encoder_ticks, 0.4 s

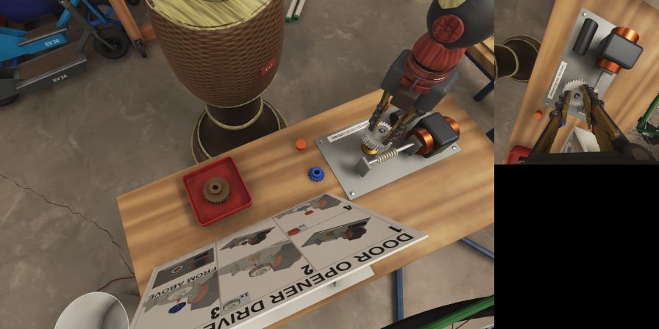R joints 5 26 14 106 0 34 81, 576 -50 97, 1 -1 -100, 100 7 1, 26. Torso joints 264. Camera 601 -447 643, -31 24 -92, 73 68 -7
2107,2339,2203,3256,2043,2431,2974,26,264

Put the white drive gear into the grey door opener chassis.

2108,2348,2209,3252,2044,2420,2972,0,264
